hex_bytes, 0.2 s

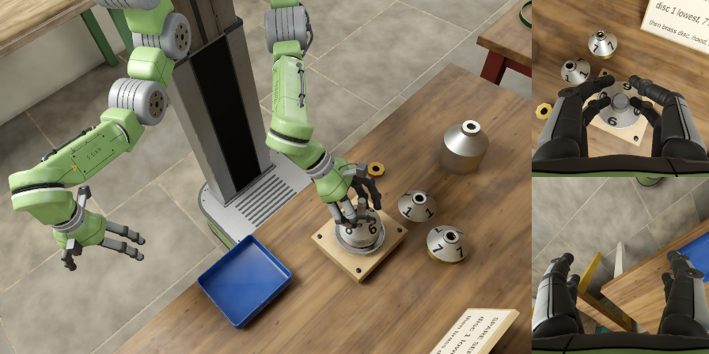R -454 785 387, 0 100 0, 100 0 9, 126, tips 18 -74 147, 18 74 147, -18 74 147, -18 -74 147. L 106 805 455, 58 77 -28, -44 0 -90, 19, tips 19 19 145, 18 -16 145, -18 -22 146, -18 23 146. Base. Camera 943, -11 81 57, 99 14 0

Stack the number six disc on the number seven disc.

80080080080080080000080080080080080080080080080080080080081E8047D8800800800DA5800800800800800800800800800800800800800800800
